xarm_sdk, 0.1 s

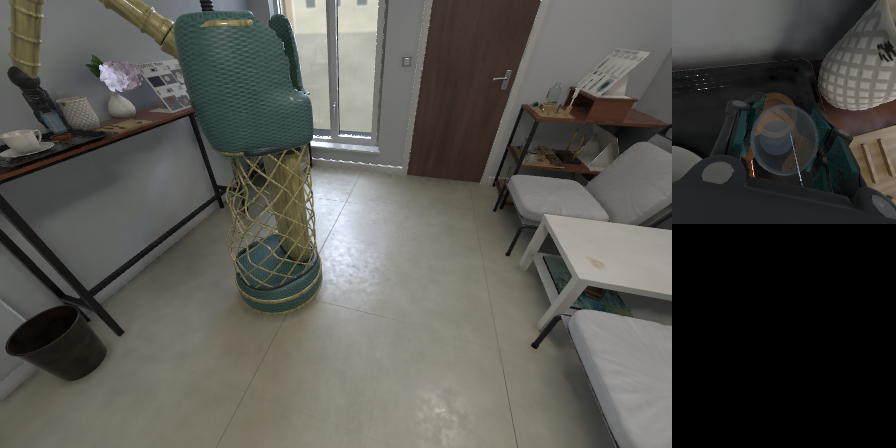R 727 -609 1089, 9 -56 -82, -99 -17 1, 55. Base. Camera 389 1241 1409, -46 -66 -60, -81 58 -3
arm.set_servo_cartesian([727.1, -609.2, 1088.7, 179.0, -34.5, -79.5])
arm.set_gripper_position(417)
base.move(0.0, 0.0, 0.0)

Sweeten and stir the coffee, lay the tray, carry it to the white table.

arm.set_servo_cartesian([733.4, -609.8, 1088.1, 179.5, -34.6, -78.7])
arm.set_gripper_position(344)
